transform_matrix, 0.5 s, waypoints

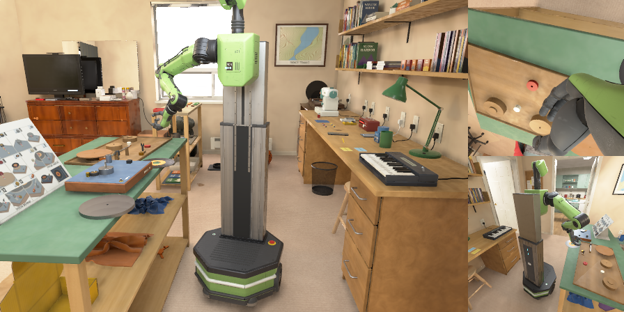R 58 -472 181, -21 -98 -6, 1 6 -100, 31, tips 15 24 124, 23 70 125, 6 70 125, -10 40 66. Base. Camera 1644 446 475, -92 -27 -27, -28 96 0
matrix: -0.978 0.013 -0.210 0.058 0.210 0.059 -0.976 -0.472 0.000 -0.998 -0.060 0.181; gripper: 0.031; thumb: 0.015 0.024 0.124; index: 0.023 0.070 0.125; middle: 0.006 0.070 0.125; ring: -0.010 0.040 0.066
base: 0.000 0.000 0.000

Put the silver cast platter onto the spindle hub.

matrix: -0.977 0.008 -0.212 0.062 0.212 0.062 -0.975 -0.471 0.005 -0.998 -0.062 0.180; thumb: 0.015 0.023 0.124; index: 0.023 0.070 0.126; middle: 0.006 0.070 0.126
base: 0.099 0.011 0.222
